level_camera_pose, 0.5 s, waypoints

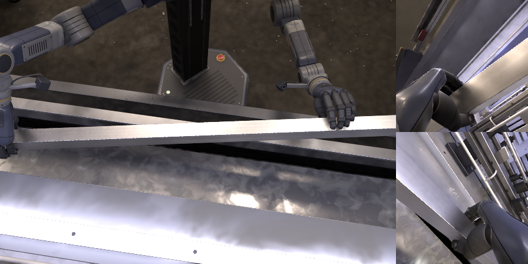R -463 861 297, -23 97 0, 3 0 -100, 30, tips 16 24 124, 21 68 125, 5 69 126, -13 69 122, -28 68 109. L 344 822 324, 7 1 -100, 4 100 1, 44, tips 15 -12 124, 22 -70 126, 5 -71 126, -12 -71 122, -27 -69 109. Camera 1988, 1 94 35, 100 -1 0
R384715324477597500503500400030t500500500i500500500m500500500r500500500l500500500 L586706331507501400504600501044t500500500i500500500m500500500r500500500l500500500

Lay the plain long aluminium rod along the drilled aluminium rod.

R385715324477597500502500400015t504539483i499478492m500487495r500494498l500497500 L586705331507501400504600502029t500453485i498519494m500508497r500505499l500504499
